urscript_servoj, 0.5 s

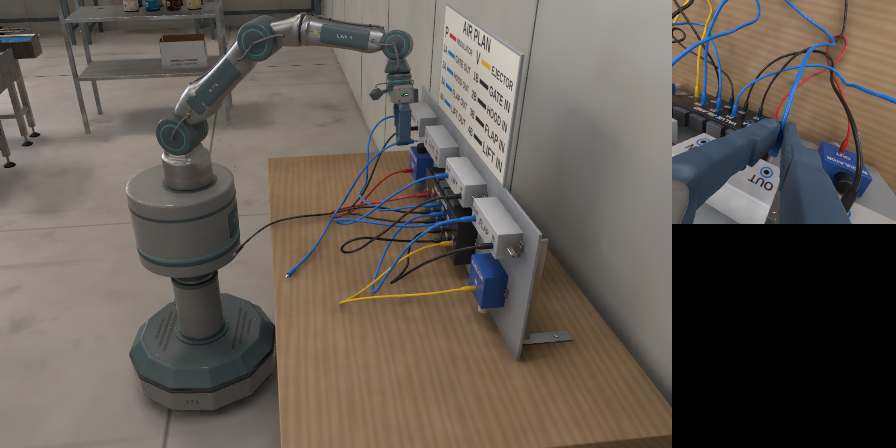R joints 17 38 57 -13 77 -20, 681 -255 1034, 7 -26 -96, -8 96 -26, 8. Torso joints 50. Base. Camera 487 -1783 1663, 1 87 -50, 100 -1 -1
servoj([0.2937, 0.6652, 0.9974, -0.2342, 1.3387, -0.3472])
rq_move(233)
set_torso([0.050])
set_base([0.000, 0.000, 0.0000])

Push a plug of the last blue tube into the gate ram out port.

servoj([0.2889, 0.6979, 0.9317, -0.2335, 1.3723, -0.3503])
rq_move(240)
set_base([0.000, 0.000, -0.0002])
